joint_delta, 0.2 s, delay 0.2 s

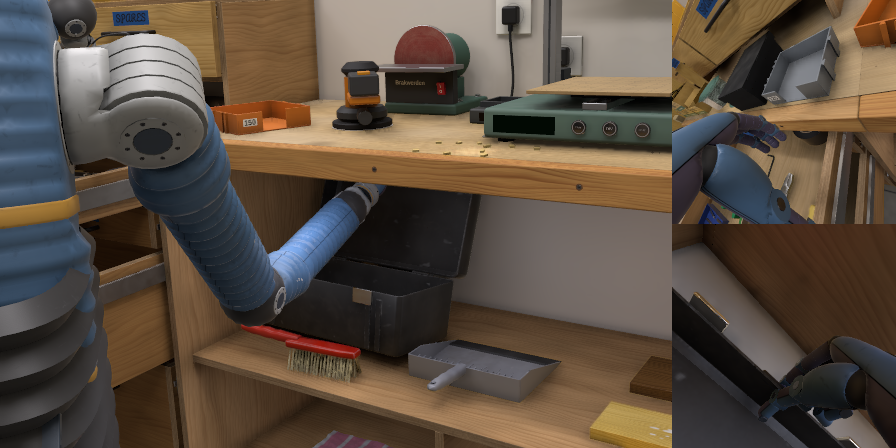R joints 48 13 32 58 43 20 -58, 944 -824 327, 59 -74 -31, 20 -24 95, 0, tips 16 29 144, 15 50 140, 7 37 72, -9 35 58. L joints 99 14 -78 102 55 -98 81, 716 -144 539, 0 0 -100, -100 0 0, 116, tips 15 27 139, 23 -111 142, 6 -111 142, -10 -112 137. Torso joints 234. Camera -981 -258 748, 95 -20 -26, -22 -98 -5

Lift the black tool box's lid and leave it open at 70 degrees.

R460480490571493512509500t500508500i501495498m500500496r500501499
